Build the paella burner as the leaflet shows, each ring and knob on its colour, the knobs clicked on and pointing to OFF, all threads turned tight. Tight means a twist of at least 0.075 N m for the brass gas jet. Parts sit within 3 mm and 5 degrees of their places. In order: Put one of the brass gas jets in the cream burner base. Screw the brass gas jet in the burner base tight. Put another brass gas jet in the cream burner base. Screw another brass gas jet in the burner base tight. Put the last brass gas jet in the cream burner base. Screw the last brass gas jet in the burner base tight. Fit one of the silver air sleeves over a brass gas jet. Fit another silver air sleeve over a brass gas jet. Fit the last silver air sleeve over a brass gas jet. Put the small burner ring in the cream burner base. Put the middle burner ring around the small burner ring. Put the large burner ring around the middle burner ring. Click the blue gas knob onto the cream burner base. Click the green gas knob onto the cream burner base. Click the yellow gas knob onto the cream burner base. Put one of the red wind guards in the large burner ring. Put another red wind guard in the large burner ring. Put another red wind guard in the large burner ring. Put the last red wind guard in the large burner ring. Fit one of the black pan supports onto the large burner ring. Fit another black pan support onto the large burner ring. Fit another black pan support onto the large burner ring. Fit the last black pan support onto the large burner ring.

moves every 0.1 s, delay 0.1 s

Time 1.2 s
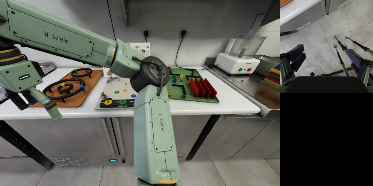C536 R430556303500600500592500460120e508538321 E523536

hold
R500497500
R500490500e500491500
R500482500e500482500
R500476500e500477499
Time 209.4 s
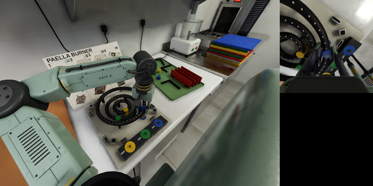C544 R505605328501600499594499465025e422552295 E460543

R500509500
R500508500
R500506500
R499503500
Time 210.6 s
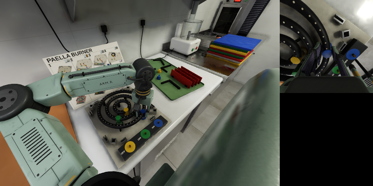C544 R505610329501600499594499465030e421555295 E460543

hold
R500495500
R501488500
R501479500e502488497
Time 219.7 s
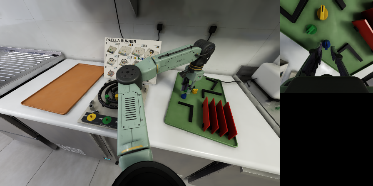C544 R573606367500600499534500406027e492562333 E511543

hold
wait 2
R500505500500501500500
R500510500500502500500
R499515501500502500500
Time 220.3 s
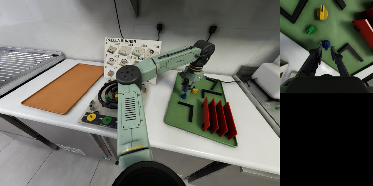C544 R573607367500600500533500406027e492563333 E511543

R499516501501502500500
R500512500
R500507500
R500503500
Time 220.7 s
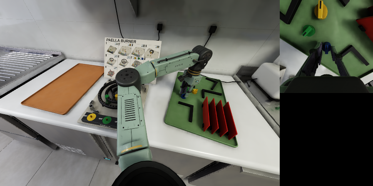C544 R573613368500600501531501405027e491566334 E511543

hold
R500500500500500500473
hold
hold
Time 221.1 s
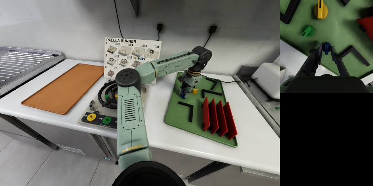C544 R573613368500600501531501405025e491567334 E511543

hold
hold
hold
hold
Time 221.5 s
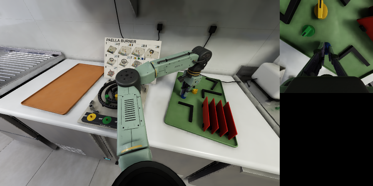C544 R573613368500600501531501405009e490567334 E511543

hold
hold
hold
R497495498500498500500
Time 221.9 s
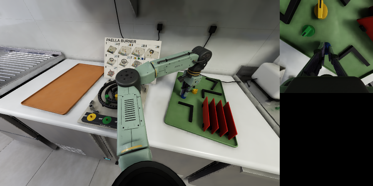C544 R573613368500600501531501405009e490567334 E511543

R492489495500494500500e492491497
R483480490500486500500e482486494
R474473485499478499500e473484491
R464471479499470499500e463483486
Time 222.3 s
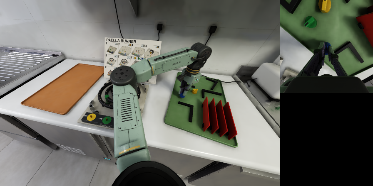C544 R568607365500600501545501411009e486563332 E511543

R456475475499464500500e457483481
R451483472499461501500e452486477
R450491471499460501500e451488473
R450497471499459500500e451490469
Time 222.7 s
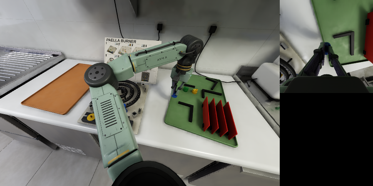C544 R549598354500600501584501446009e468556325 E511543

R451499472499460500500e454492466
R451500472498460500500e456492462
R451500472498460500500e458491457
R452500472499460500500e461491453
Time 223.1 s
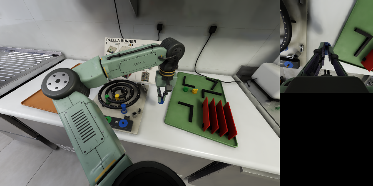C544 R527598342500600501600500503009e447552310 E511543

R452500472499460500500e463491448
R451500471499460500500
R450500471499460500500
R451500472499460500500
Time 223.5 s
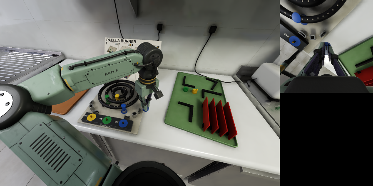C544 R506598330500600501581499559009e430549287 E511543

R451500472499460500500e481495435
R456500475499464501500e486495439
R463500478499470501500e493496449
R475500486499479500500
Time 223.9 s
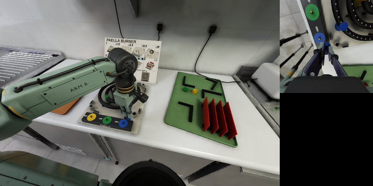C544 R487598319500600501538499593009e421548261 E511543

R485500492499487500500
R493500496
hold
R500500500500500500500
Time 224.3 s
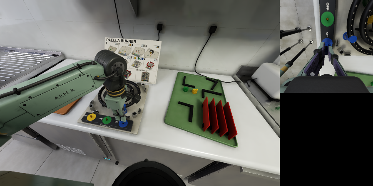C544 R481598315500600500522500598009e420547250 E511543

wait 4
R500503501
R500507502501500500500
R500510502
R501512501
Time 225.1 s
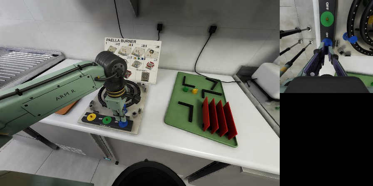C544 R481599316500600500522500598009e420548250 E511543

R501512501
R500510500
R500506500
R500504500
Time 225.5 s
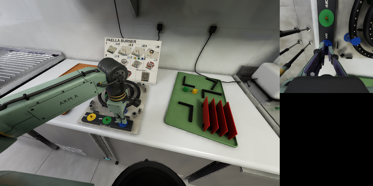C544 R481604316500600500522500598009e419550251 E511543

hold
hold
R500503500
R500505500
R500507500
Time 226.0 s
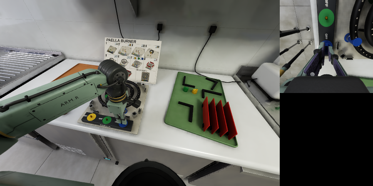C544 R481605316500600501522499598009e419551251 E511543

R500508500
R500505500
R500502500
R500499500
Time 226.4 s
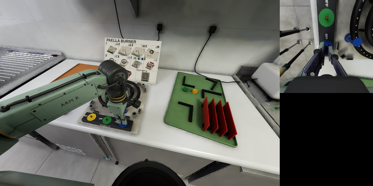C544 R481605316500600500522500598009e419551251 E511543

R500497500
R500496500
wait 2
R500498500
R500499500500500500513
hold
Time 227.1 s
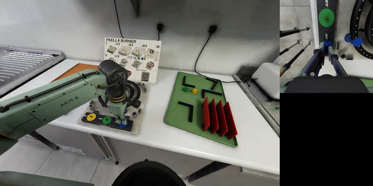C544 R481605316500600500522500598009e419551251 E511543

hold
hold
hold
hold
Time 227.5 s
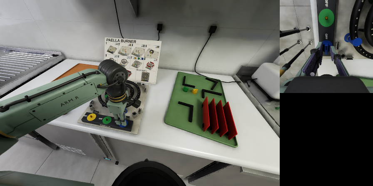C544 R481605316500600500522500598022e419551251 E511543

R500496500
R500492500
R501489500e503492499
R502488502500500500504
R508490506500501500500
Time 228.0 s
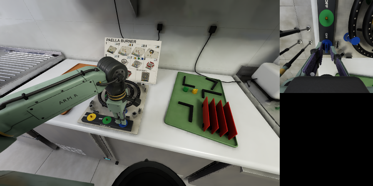C544 R481602316500600500522500598022e419549251 E511543

R517493512500502500500
R529497520500504500500e507497543
R539499527500505500500e511503559
R546500532500506500500
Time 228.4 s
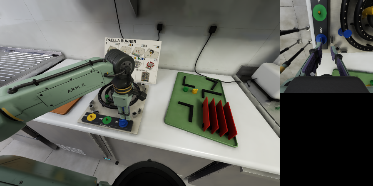C544 R488599321500600500525500597026e422546261 E511543

R549500534500506500500e525501566
R551500535501506500500e529507567
R550501535501506500500
R551500535501507499500
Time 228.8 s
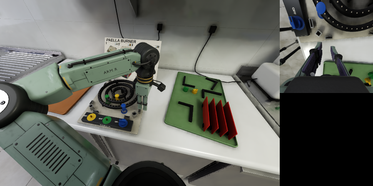C544 R509599335499600500533500594026e432547289 E511543

R551500535501507499500
R550500535501506499500
R551500536501506500500
R550500535501507500500e549499533
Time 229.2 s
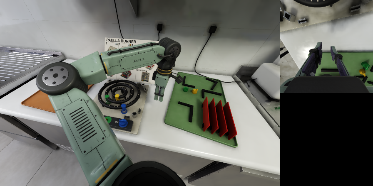C544 R531599350500600500542501591026e451547310 E511543

R551501536501507499500e551501530
R550505536501506499500e551506527
R550509535501506499500e553510525
R550513535502506500500e554513521
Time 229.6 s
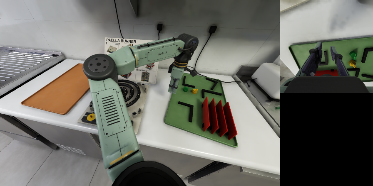C544 R553599365500600499551501586026e474548324 E511543

R549514535502506500500e556514517
R543512531501506499500e552513512
R537508527501505499500e547510507
R525503519502503499500
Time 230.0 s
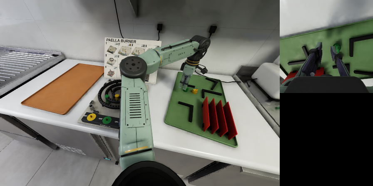C544 R574605379499600499558501581026e498554331 E511543

R515501512502502499500
R506500506
hold
hold
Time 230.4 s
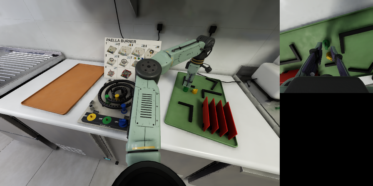C544 R582606384500600500561500579026e509556332 E511543

hold
hold
hold
hold
R500500500500498500500
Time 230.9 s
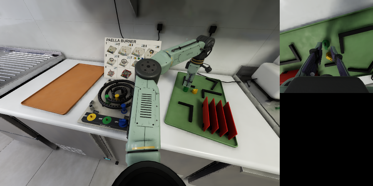C544 R582606384500600501561499579026e508556332 E511543

R500501500500495500500
R500505499500492501500
R499510499500491501500
R500515499500493500500
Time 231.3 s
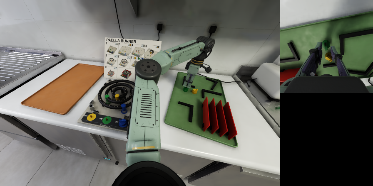C544 R582607384500600501554500584026e508556332 E511543

R499517500500496500500
R499512500
R500507500
R500503500
